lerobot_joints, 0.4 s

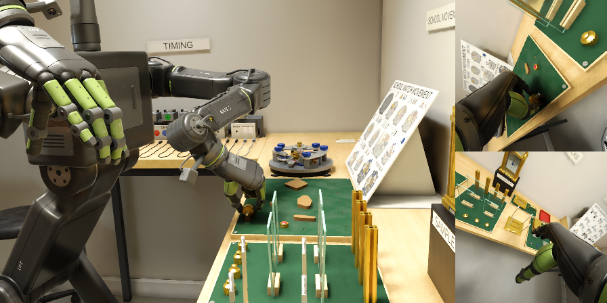R joints -19 79 61 116 86 -97 17, 350 -458 254, 0 0 -100, 100 0 0, 96, tips 15 -12 123, 21 106 124, 4 106 125, -13 107 122, -28 104 102. L joints 85 -2 -102 100 56 -115 102, 400 -8 25, -8 43 -90, -98 -19 0, 7, tips 15 -30 124, 15 -62 125, 6 -44 70, -10 -40 61, -21 -39 55. Torso joints 431. Base. Camera 683 -835 344, -36 91 -21, 93 35 -5
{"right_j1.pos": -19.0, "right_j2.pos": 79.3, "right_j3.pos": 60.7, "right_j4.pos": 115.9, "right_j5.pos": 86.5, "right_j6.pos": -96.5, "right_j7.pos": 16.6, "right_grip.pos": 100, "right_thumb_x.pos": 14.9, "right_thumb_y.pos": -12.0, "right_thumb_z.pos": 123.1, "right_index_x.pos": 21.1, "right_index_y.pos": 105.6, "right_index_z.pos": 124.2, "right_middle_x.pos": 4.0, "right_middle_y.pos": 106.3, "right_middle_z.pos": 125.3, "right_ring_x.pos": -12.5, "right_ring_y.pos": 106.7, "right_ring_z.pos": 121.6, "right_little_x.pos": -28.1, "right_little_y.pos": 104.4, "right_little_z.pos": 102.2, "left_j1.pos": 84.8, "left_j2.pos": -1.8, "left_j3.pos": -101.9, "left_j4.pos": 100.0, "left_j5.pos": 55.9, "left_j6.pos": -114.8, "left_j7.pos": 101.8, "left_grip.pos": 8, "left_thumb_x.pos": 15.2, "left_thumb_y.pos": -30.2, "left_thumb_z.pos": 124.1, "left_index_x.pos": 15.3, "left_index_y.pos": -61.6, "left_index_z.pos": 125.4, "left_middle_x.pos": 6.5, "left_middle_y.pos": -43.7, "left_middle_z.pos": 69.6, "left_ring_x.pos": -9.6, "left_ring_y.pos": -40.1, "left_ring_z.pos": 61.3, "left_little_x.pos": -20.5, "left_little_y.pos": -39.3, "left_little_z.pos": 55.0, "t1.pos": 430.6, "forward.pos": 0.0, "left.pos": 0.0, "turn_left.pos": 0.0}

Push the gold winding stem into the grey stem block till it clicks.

{"right_j1.pos": -18.9, "right_j2.pos": 79.4, "right_j3.pos": 60.8, "right_j4.pos": 115.9, "right_j5.pos": 86.5, "right_j6.pos": -96.5, "right_j7.pos": 16.6, "right_grip.pos": 100, "right_thumb_x.pos": 14.9, "right_thumb_y.pos": -12.0, "right_thumb_z.pos": 123.1, "right_index_x.pos": 21.1, "right_index_y.pos": 105.6, "right_index_z.pos": 124.2, "right_middle_x.pos": 3.9, "right_middle_y.pos": 106.3, "right_middle_z.pos": 125.3, "right_ring_x.pos": -12.6, "right_ring_y.pos": 106.7, "right_ring_z.pos": 121.6, "right_little_x.pos": -28.2, "right_little_y.pos": 104.3, "right_little_z.pos": 102.2, "left_j1.pos": 87.4, "left_j2.pos": -1.8, "left_j3.pos": -101.4, "left_j4.pos": 100.8, "left_j5.pos": 58.5, "left_j6.pos": -115.0, "left_j7.pos": 102.1, "left_grip.pos": 0, "left_thumb_x.pos": 17.2, "left_thumb_y.pos": -48.0, "left_thumb_z.pos": 118.4, "left_index_x.pos": 18.4, "left_index_y.pos": -43.0, "left_index_z.pos": 118.8, "left_middle_x.pos": 6.5, "left_middle_y.pos": -43.7, "left_middle_z.pos": 65.3, "left_ring_x.pos": -9.6, "left_ring_y.pos": -40.6, "left_ring_z.pos": 58.1, "left_little_x.pos": -20.9, "left_little_y.pos": -40.3, "left_little_z.pos": 52.4, "t1.pos": 430.2, "forward.pos": 0.0, "left.pos": -0.1, "turn_left.pos": 0.0}
